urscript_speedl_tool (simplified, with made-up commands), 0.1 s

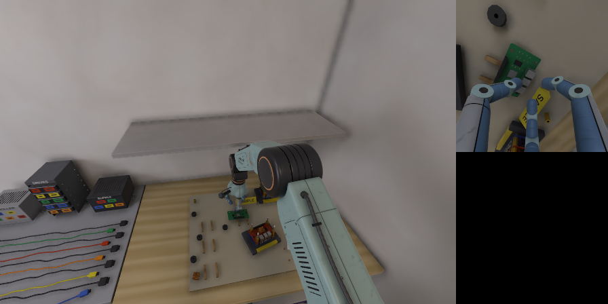R 41 683 563, -2 100 0, -14 -1 99, 36, tips 0 -26 147, 23 13 147, -23 13 147. Base. Camera 734, 0 56 83, 100 0 0

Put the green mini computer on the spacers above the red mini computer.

speedl(in_tool([-0.006, -0.015, 0.050, 0.44, -0.08, 0.02]), a=5)
rq_move(190)
set_thumb([0.000, 0.000, 0.000])
set_index([0.000, 0.000, 0.000])
set_middle([0.000, 0.000, 0.000])
set_base([0.000, 0.000, 0.00])
